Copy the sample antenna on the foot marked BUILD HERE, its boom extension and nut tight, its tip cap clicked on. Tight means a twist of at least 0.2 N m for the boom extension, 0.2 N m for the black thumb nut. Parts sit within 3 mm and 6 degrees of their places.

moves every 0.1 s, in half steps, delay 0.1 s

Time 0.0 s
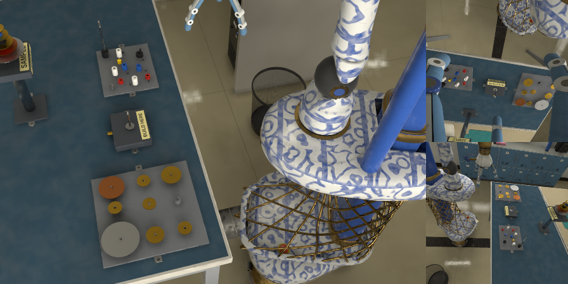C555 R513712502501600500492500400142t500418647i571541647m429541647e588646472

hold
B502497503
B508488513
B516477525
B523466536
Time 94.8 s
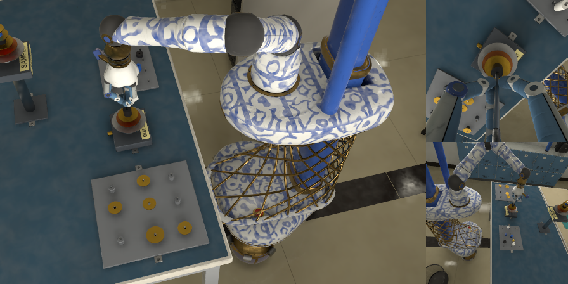C555 R451764477500600500594500534008t500488646i511506646m487498644e524678450

R500476500501476498500t500490501i508505501m493511502
R500452500500452500500t500485500i512507500m489512501
R500430500500426500500t500483500i515509500m485511500
R502418501500412500500t500487500i513507500m488508500
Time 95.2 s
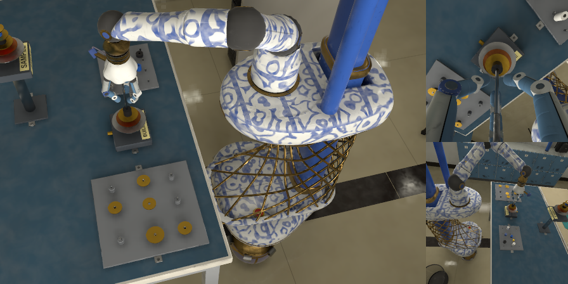C555 R451759476500600500586500552028t500477647i519511647m481510647e525674453

R500412500500408500500m492505500e521454548
R502420494500428500500t500497500
R506438481500466500500i501501500
R513460460500482500500
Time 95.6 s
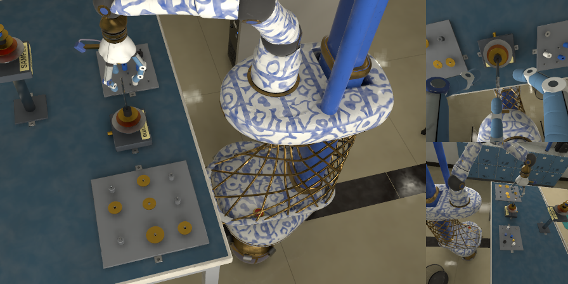C555 R451743476500600500544500590055t500464647i531518647m469517647e530664462

R519482436501474498500m500501500
R522502418503454499500
R525518406500430500500
R528526403500412500500
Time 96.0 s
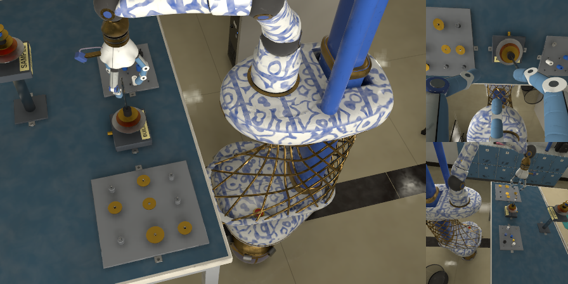C555 R454736466500600500523500597056t500464647i531518647m469518647e535663462

R527532407500404500500e511502489
R525538411500398500500e505506487
R525540417498398499500e500508489
R522540422498400499500
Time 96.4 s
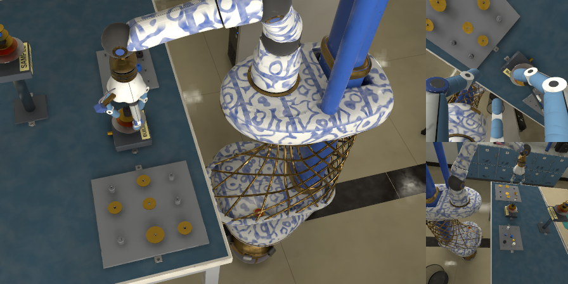C555 R460743443500600501448499585057t500464647i531518647m469518647e538663460

R521540424500400500500
R521542424500398500500
R521546426498398499500
R522548429498400499500
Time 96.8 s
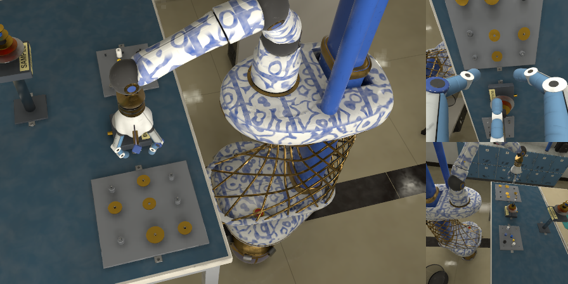C555 R465752426500600501403500524057t500464647i531518647m469518647e536666457

R520550428497398501500e486524477
R521554426497398501500e486530472
R523560425500398500500
R521566426500402500500
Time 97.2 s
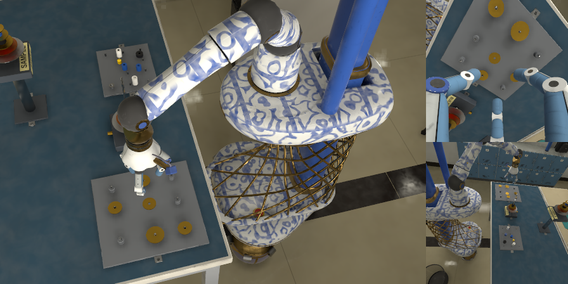C555 R469763410500600500413500450057t500464647i531518647m469518647e532672452

R520572428498410499500
R519578436497426501500
R516578448499450502500
R511568463499474502500
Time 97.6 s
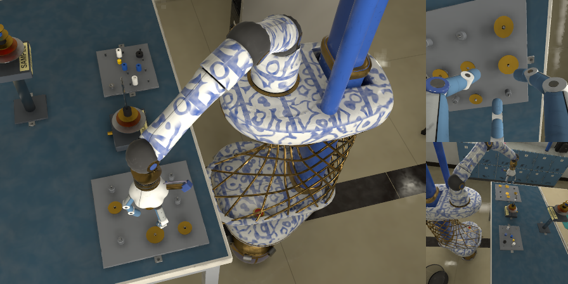C555 R474779394500600501463501407057t500464647i531518647m469518647e527682445

R506550481498490499500
R501530494498498499500
R500512500
hold
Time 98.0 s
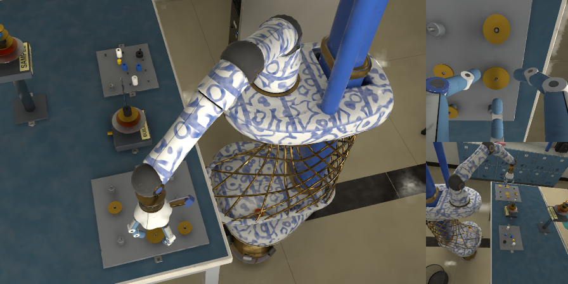C555 R475791389500600501475501403057t500464647i531518647m469518647e525690440

hold
hold
hold
R496512500
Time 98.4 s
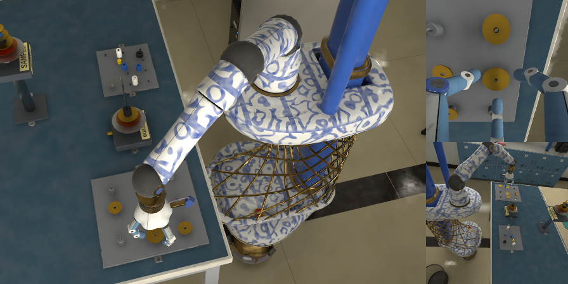C555 R475791389500600500475500403057t500464647i531518647m469518647e525690440

R493526501
R496526500
R499520502
hold
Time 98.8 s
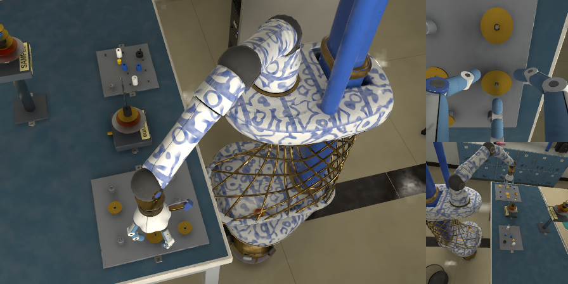C555 R475796389500600500475500403057t500464647i531518647m469518647e524693440

hold
R500500500
Rt500505500i496497500m504497500
hold
Rt500505500i495497500m504497500
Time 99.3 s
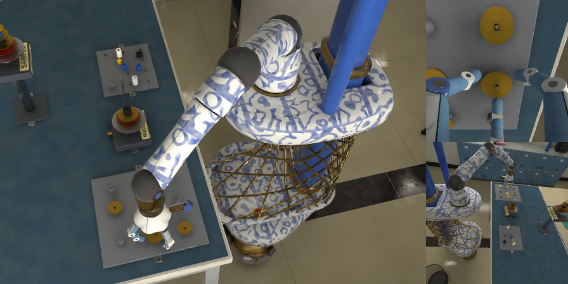C555 R475797389500600500475500403052t500466647i530517647m470517647e523693439

Rt500505500i495498500m504498500
Rt500505500i495498500m504498500
Rt500502499i498499499m502499499
Rt500503498i496497498m505497498
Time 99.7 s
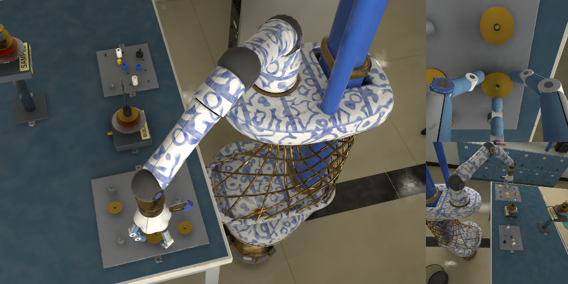C555 R475796389500600500475500403045t500470647i526515647m473516647e523693439

hold
Rt500503499
hold
hold
R500488500
